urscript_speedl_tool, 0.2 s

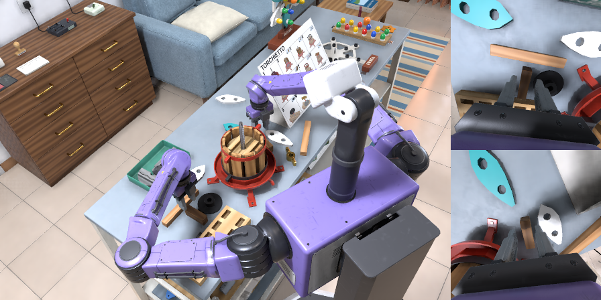R 32 1125 1154, 0 100 0, 87 1 49, 38. L -242 1126 819, 0 100 0, 60 0 80, 38. Base. Camera 1206, -7 73 68, 100 10 0

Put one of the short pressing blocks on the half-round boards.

speedl(in_tool([0.006, 0.002, 0.114, 0.00, 0.00, 0.02]), a=5) # right
rq_move(152) # right
speedl(in_tool([0.000, -0.001, 0.113, 0.00, 0.00, 0.00]), a=5) # left
rq_move(152) # left
set_base([0.000, 0.000, 0.00])
